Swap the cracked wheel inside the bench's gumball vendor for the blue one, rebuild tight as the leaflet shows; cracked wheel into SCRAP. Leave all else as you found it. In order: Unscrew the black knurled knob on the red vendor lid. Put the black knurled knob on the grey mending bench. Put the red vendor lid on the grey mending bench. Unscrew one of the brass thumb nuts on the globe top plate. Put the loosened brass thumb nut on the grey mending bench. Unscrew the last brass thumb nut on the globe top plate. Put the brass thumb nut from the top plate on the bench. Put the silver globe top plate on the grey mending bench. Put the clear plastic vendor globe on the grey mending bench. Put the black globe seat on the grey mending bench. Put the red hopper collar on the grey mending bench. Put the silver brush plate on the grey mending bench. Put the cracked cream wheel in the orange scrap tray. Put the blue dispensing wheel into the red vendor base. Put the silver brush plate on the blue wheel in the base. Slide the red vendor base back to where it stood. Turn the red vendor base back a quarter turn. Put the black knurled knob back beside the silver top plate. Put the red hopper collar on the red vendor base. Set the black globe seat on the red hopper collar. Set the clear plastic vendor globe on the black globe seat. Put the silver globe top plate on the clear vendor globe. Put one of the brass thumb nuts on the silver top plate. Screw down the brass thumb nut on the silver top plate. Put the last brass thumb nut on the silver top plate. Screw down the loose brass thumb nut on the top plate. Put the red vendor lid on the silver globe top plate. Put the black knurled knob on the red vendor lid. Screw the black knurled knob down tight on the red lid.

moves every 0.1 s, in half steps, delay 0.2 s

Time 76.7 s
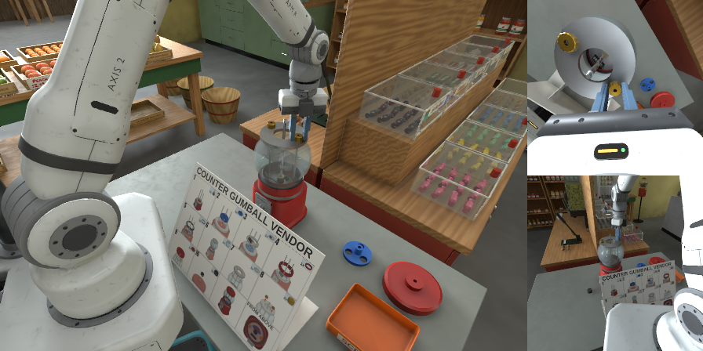C539 R522598419500600500597500524024e467489364

R498498501500378500500
R498498501501378502500
R498498501501380502500
R498498501502380499500
R498498501502380499500
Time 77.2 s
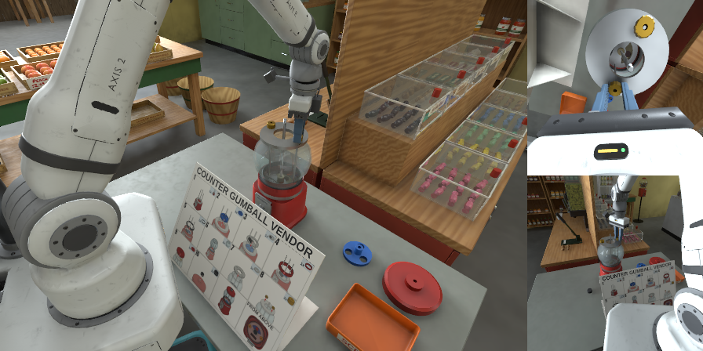C539 R522598419500600500520501598024e467489364

R498498501501408502500
R500498500501454502500
hold
hold
hold
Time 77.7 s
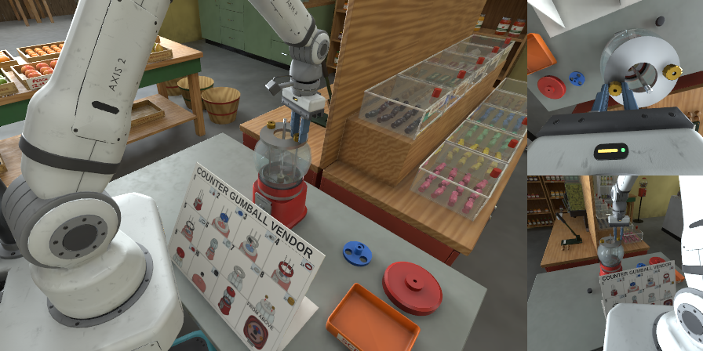C539 R522598419500600499446500584024e467489364

R500498500502500499510
R500498500502500499508
hold
R499500498
R499500498500528500500
R500500500500574500500
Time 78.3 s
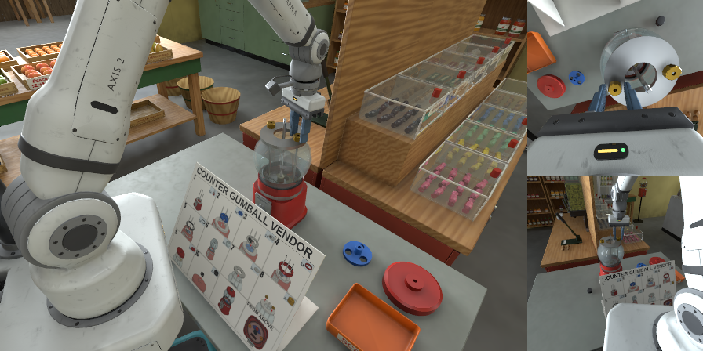C539 R522598419500600500446500584032e467489364

R500500500498608501500
R500500500498618501500
R500500500500620500500
R498500501500620500500
R499500498500620500500
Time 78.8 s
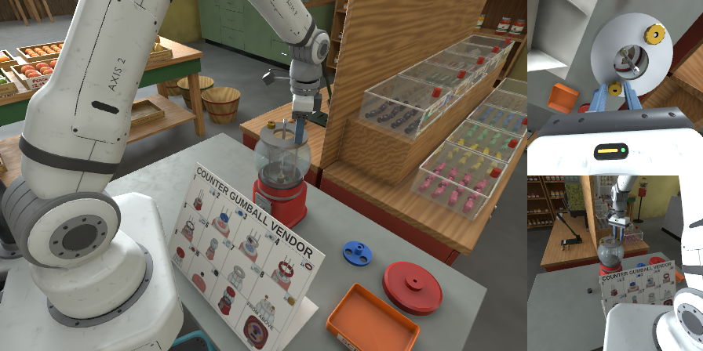C539 R522598419500600499524501597032e467489364

R500500500500620500500
R500500500500620500500
R500500500498620501500
R499500498498620501500
R500500500500620500500
